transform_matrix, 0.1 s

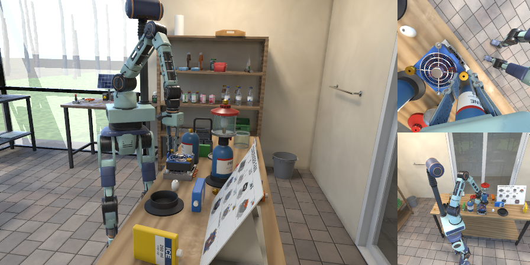R 411 182 124, 0 0 -100, -81 -58 0, 24. Base. Camera 1715 -202 573, -90 36 -26, 37 93 3
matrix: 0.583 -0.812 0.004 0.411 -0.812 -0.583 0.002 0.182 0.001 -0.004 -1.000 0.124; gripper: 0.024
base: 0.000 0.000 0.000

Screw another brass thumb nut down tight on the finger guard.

matrix: 0.151 -0.989 0.004 0.411 -0.989 -0.151 0.000 0.181 0.001 -0.004 -1.000 0.125; gripper: 0.014
